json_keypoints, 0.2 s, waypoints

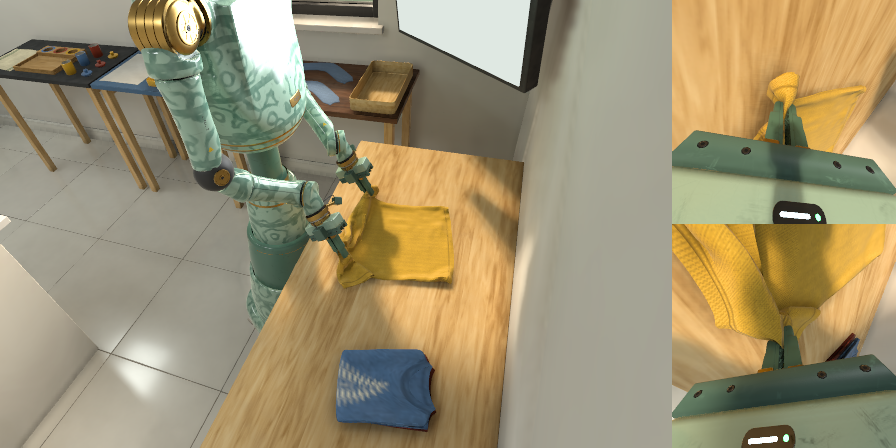R 292 -150 50, 54 -21 -82, 83 1 55, 3. L 287 133 48, 49 0 -87, 87 -1 49, 5. Base. Camera 634 -915 1015, -30 64 -71, 94 34 -9
{"right": {"points": [227.3, -125.0, 147.7, 282.5, -150.1, 43.5, 301.7, -149.9, 56.2]}, "left": {"points": [228.2, 133.0, 151.9, 298.2, 133.3, 53.7, 276.5, 133.4, 41.4]}, "base": [0.0, 0.0, 0.000]}

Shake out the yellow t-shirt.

{"right": {"points": [225.1, -122.4, 139.5, 280.5, -147.5, 35.5, 299.0, -147.3, 47.7]}, "left": {"points": [225.0, 136.0, 143.7, 294.0, 136.2, 44.9, 274.1, 136.3, 33.6]}}
